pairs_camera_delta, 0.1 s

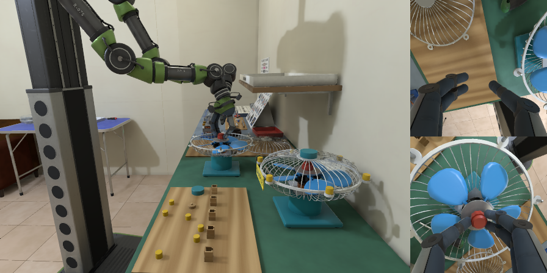R 66 -10 1002, -8 93 35, -75 -29 60, 21, tips 0 -20 145, 12 18 146, -12 17 146. L 95 -80 1213, 3 97 25, -41 24 -88, 36, tips 0 27 146, 12 -26 146, -12 -26 147. Base. Camera 407, -3 -97 -25

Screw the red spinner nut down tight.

R: position x=-1 y=+0 z=-1 rotation rx=+0.6 ry=+31.5 rz=+8.0 grip=-15 thumb thumb_x=+0 thumb_y=+8 thumb_z=-3 index index_x=+0 index_y=-5 index_z=-1 middle middle_x=+0 middle_y=-7 middle_z=-2 | L: position x=+0 y=+0 z=+0 rotation rx=+0.1 ry=+0.0 rz=+0.0 grip=-1 thumb thumb_x=+0 thumb_y=+0 thumb_z=+0 index index_x=+0 index_y=+1 index_z=+0 middle middle_x=+0 middle_y=+0 middle_z=+0 | base forward=+0 left=+0 turn_left=+0.0
